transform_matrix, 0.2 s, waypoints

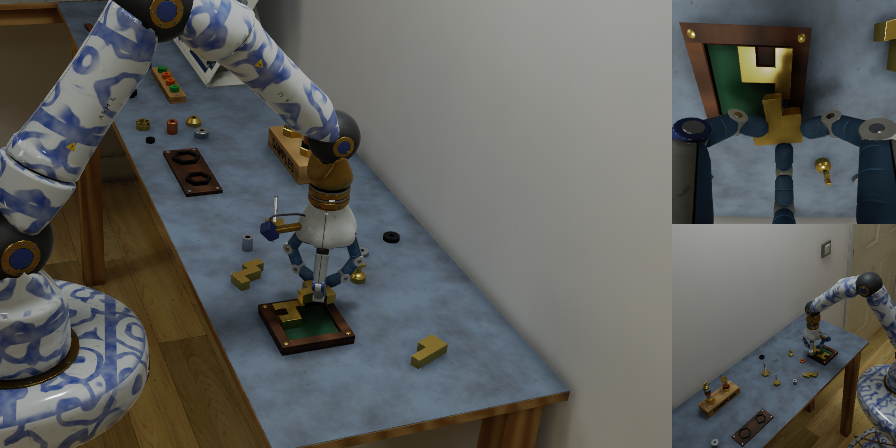R 491 136 43, 1 1 -100, 30 95 1, 26, tips 0 -25 133, 22 14 132, -11 7 132. Base. Camera 194 -1118 881, 21 85 -49, 98 -19 8
matrix: -0.953 0.302 0.011 0.491 0.302 0.953 0.010 0.136 -0.007 0.013 -1.000 0.043; gripper: 0.026; thumb: 0.000 -0.025 0.133; index: 0.022 0.014 0.132; middle: -0.011 0.007 0.132
base: 0.000 0.000 0.000

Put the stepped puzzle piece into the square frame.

matrix: -0.905 0.426 0.005 0.491 0.426 0.905 0.000 0.123 -0.005 0.002 -1.000 0.040; gripper: 0.012; thumb: 0.000 -0.015 0.127; index: 0.010 0.004 0.124; middle: -0.002 0.001 0.125
